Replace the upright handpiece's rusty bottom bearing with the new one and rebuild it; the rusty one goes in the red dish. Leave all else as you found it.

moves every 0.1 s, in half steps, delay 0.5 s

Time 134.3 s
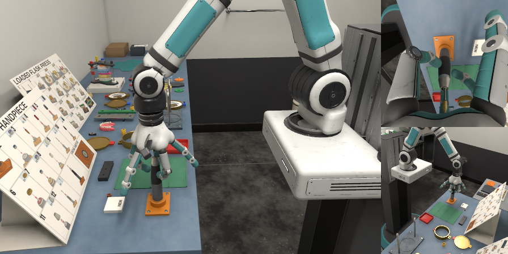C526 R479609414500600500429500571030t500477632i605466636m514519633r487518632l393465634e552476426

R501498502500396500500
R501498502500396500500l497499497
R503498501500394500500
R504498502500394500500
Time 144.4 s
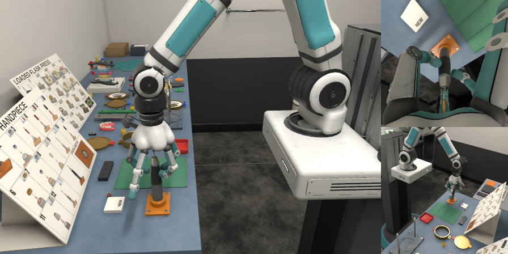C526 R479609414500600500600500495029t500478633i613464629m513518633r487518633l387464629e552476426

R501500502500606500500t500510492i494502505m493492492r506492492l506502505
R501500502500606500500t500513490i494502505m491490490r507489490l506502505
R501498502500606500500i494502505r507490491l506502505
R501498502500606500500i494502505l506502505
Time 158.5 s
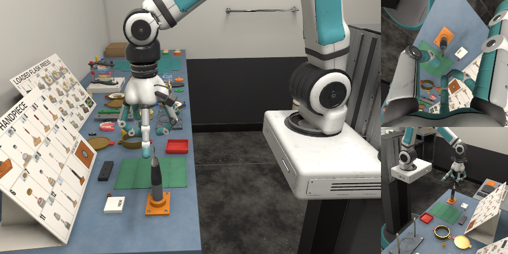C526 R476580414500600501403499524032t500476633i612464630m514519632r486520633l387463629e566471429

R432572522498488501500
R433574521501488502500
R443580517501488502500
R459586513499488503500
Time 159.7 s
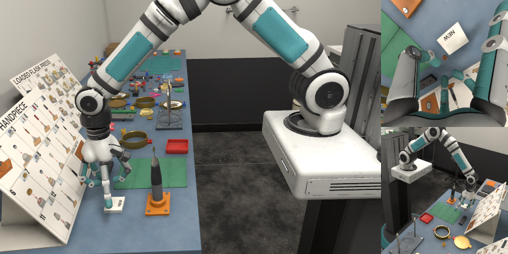C526 R442624423500600500400500501032t500476633i611464630m514519633r486520633l387463629e521496428

R499534503t500505500m497497500r502496500
R499540503m497496500r503496500
R501532502t500502500i502499498m499498500r501498500
R503526501500500500500t500506495i501499499m496495496r504495496l502501502
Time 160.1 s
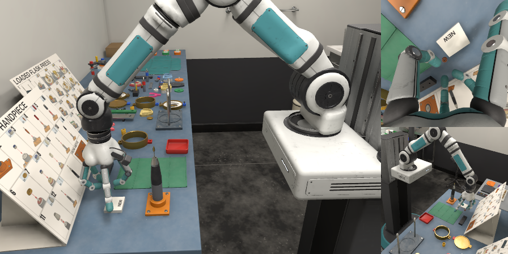C526 R443626423500600500400500501032t500476633i611464630m514519633r486520633l387463629e520497428

R503518501t500501500i502499498m499499500r501499500l500501500
Rt500505497i501500499m497496497r503496497l502501501
Rt500508495i498501502m495493495r505493495l505501504
Rt500499501i502500498m501501501r500501501l499499499
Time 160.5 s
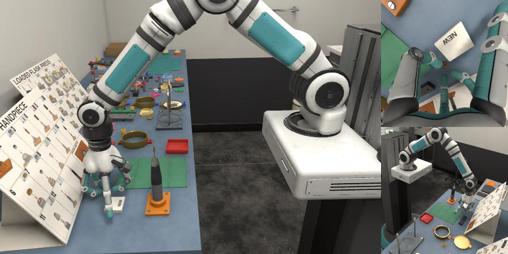C526 R442632423500600500400500501025t500480633i610464632m512517633r488517633l387463629e517500428

Rt500496503i503499497
R503500501t500496505i503499497m502503504r498503504
Rt500503502m499498502r501498502
hold
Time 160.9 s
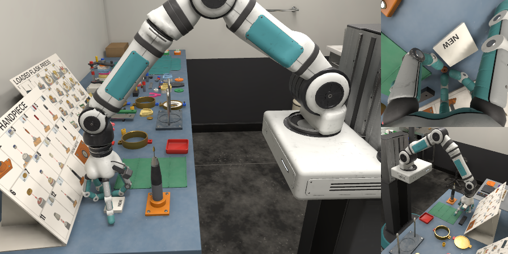C526 R442636423500600500400500501018t500484631i611464631m510514631r490514631l389464630e515502428

Rt500505500m497496500r503496500
R502498503t500505500m497496500r503496500
Rt500505497m497497497r503496497
Rt500514487i499500501m492489489r508489489l504502504
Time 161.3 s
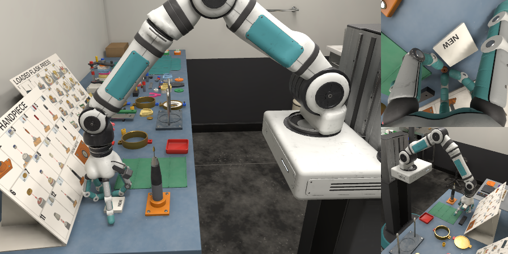C526 R442636423500600500400500501019t500483632i611464631m510514632r490514632l388463630e516502428

Rt500521478i496501503m488483481r512483480l506502505
R501498502t500518482i493502506m489485484r511485483l506502505
R501488502t500517483i493502506m489486485r511485484l506502505
R503476501t500516484i494502505m490486486r510486485l506502505
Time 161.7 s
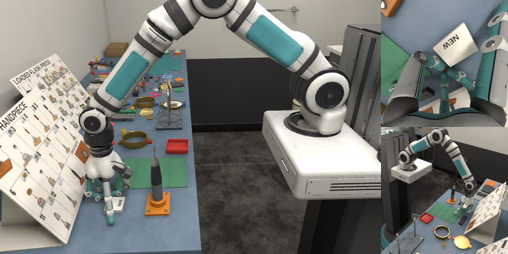C526 R442636423500600500400500501009t500488633i611464631m508510633r493510633l388463629e516502428

R504460502500498500500i495502504m490487487r510487486l506502505
R507450508500494500500t500515485l506502504
R517452525500488500500i498501502m490488487l506502504
R531460545499484498500t500515486r510488487l506502504
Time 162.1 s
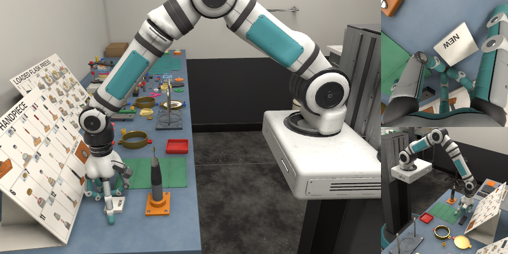C526 R442636423500600500400500501007t500490632i607465635m507510632r493510632l391465633e516502428

R548474567499480498500m491488488l507502504
R559488581500476500500i499500500l507502504
R566494589500474500500t500514486i499500501
R567496591500472500500i498500501l504501502
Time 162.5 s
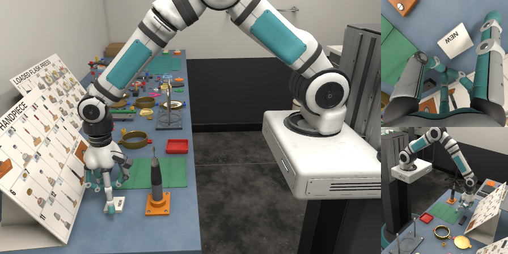C526 R443627424500600500400500498007t500490632i601467639m507510632r493510632l399467639e519498428

R567496591500472500500i496501502l503501501
R566496589500474500500i498501501l503501501
R566494589500474500500i498501501
R566494589502474499500i497501502
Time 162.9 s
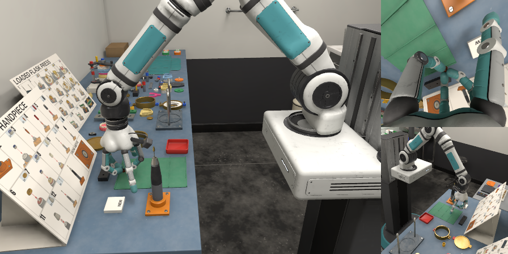C526 R453623439500600500402500482007t500490632i599468640m507510632r493510632l406470643e526491434

R566494589502472499500
R566494589502472499500
R565496587500474500500
R563496584500476500500
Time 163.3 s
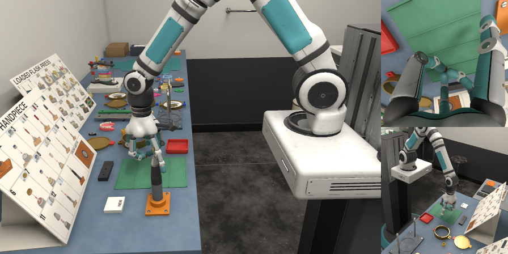C526 R467622458500600499407499463007t500490632i596469642m508510632r493510632l410471645e534485442

R552496569502478499500
R539496551502484499500
R523496528502492499500
R509498511502496499500
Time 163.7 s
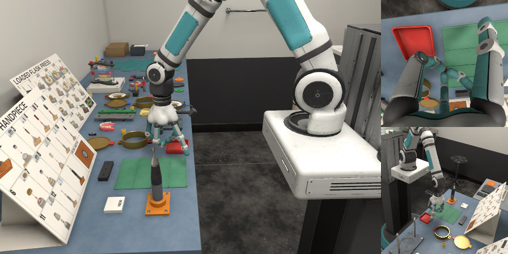C526 R481621477500600499417500445007t500490632i593470644m508510632r493510632l411471645e542482449

R504498502
hold
R502498499
hold
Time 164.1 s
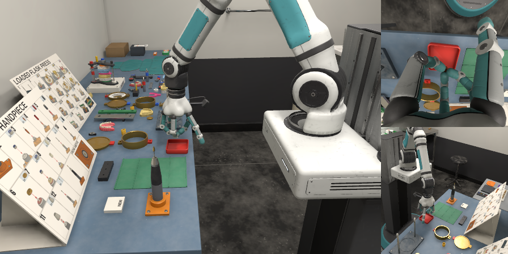C526 R491621490500600499425499434007t500490632i593470644m508510632r493510632l411471645e547481455

hold
hold
hold
R502498499
Ri501500499m490489488
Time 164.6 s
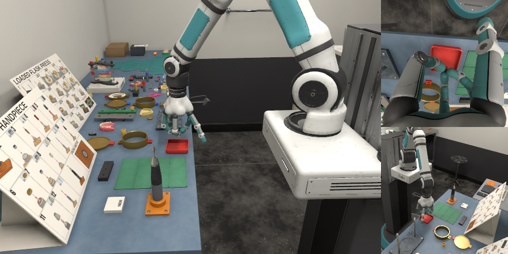C526 R492621491500600500426500433007t500490632i593470644m508510632r493510632l411471645e547481455

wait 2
Ri513496490r511489487l485495490
Ri515495488l480494487
Ri516495488l480494486
Ri510496492
hold
Rt500514487i502499498
hold
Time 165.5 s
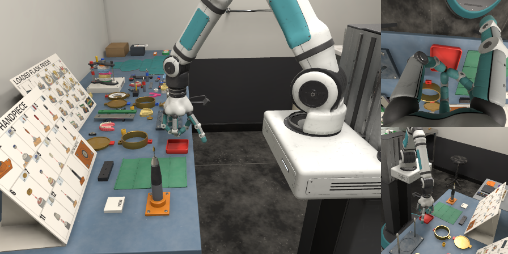C526 R491621491500600500426500433007t500490632i598468640m507510632r493510632l405469641e547481455

hold
hold
R497522502500498500500
R494544506500496500500
R494552506
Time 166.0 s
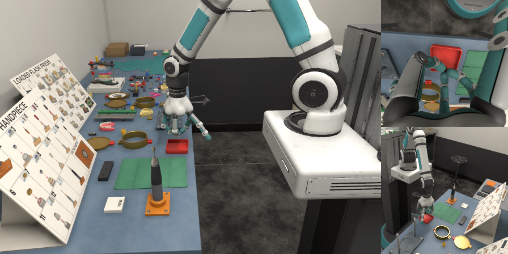C526 R491621491500600500426500433007t500490632i611464630m507510632r493510632l389464630e547481455

R499544503
R502534499
R502522499
R502510499
hold
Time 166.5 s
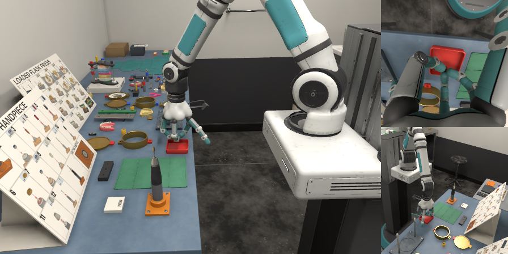C526 R490627492501600500427500432007t500490632i612463629m507510632r493510632l389464630e544483457

R503500501
hold
hold
hold
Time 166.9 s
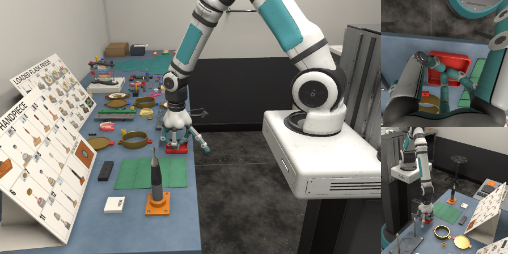C526 R490634492501600500427500432007t500490632i612463629m507510632r493510632l389464630e539487461

Rt500507494m495494494r506494494
Rt500501500m500499500r500499500
Rt500499500m500501500r500501500
Rm501501500r499501500
Rt500498500m501502500r499502500
Rt500497500
Rt500495500m502503500r497504500
Rt500495501m503504501
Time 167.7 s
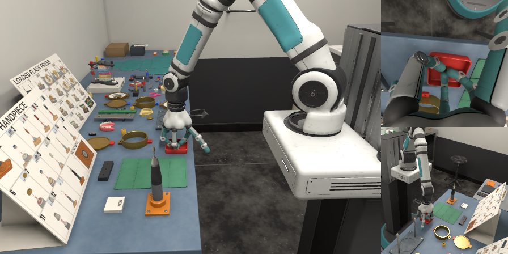C526 R490634492501600500427500432007t500489632i612463629m508510632r493510632l389464630e539487461

Rt500495502m503504501r497504501
Rt500495503m503504502r497504503
R502494499t500495503m503504502r497504503
R502484499t500494503r497505503
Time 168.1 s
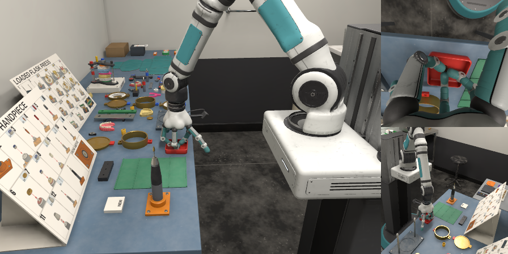C526 R490634492501600500427500432009t500489631i612463629m508510631r493510632l389464630e539487461

R502464499m503504502r497504502
R503442501t500499501m500500501r500500501
R503432501t500502500i501500500m498498501r501498500l499499500
R502434499m498498500
R502452499r501498499l499500500
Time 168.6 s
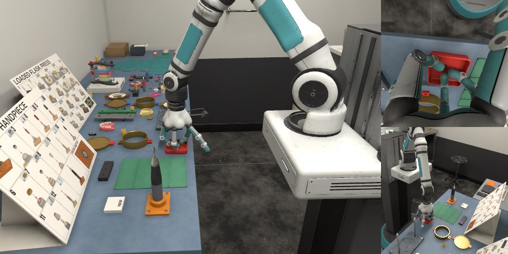C526 R490633492500600500427500432016t500485632i612463629m510513631r491513632l389464630e539487460

R500476500
R501492502
hold
hold
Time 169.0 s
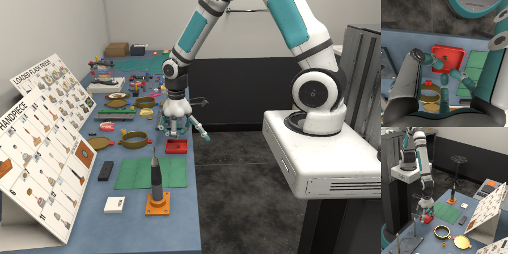C526 R490621492500600500427500432019t500483633i613463629m510514633r490514633l387463629e545482457

hold
R512476500t500496500m502502500r498503500
R522450501t500493500m504505500r496505500
R532426500t500490500m506508500r494508500
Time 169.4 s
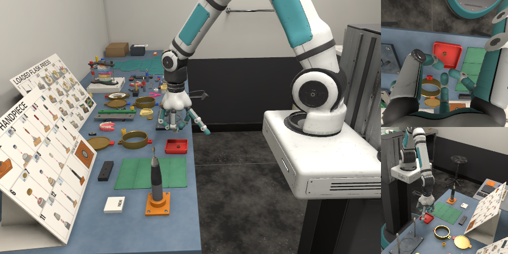C526 R490616492501600500427500432017t500484633i613463629m510514633r490513633l387464629e549480454

R539412500t500489500m507509500r493509500
R542404501t500489502m507510502r493510502
R542402501t500490503m506509504r494509504
R540402502t500494503r496506504
R538406501
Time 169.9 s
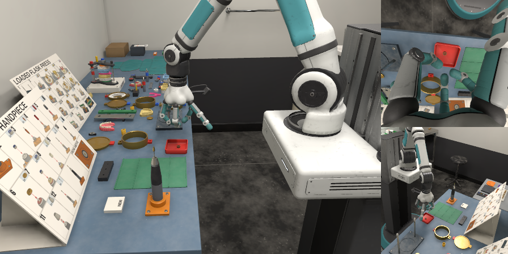C526 R493610492500600500427500432024t500479633i613463629m512516633r488516632l387464629e553477452

R533422501
R524442502
R513468502
R505488501
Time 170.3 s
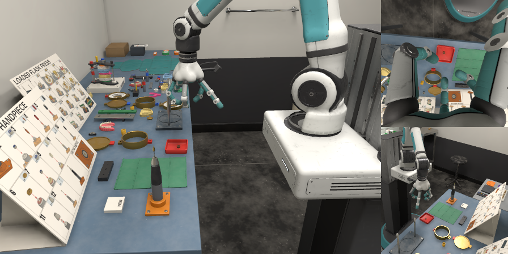C526 R502589492500600500427500432051t500466635i613463629m519527635r481527635l387464629e569471443

R501498502
hold
hold
hold
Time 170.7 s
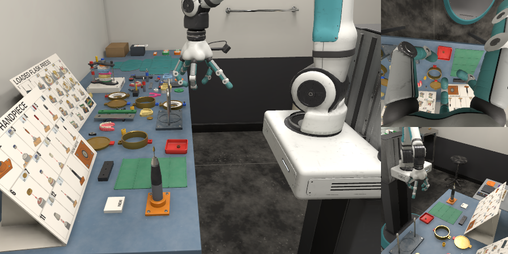C526 R508574492500600500427500432054t500465636i613463629m521529636r479528637l387464629e580469435

hold
hold
hold
hold
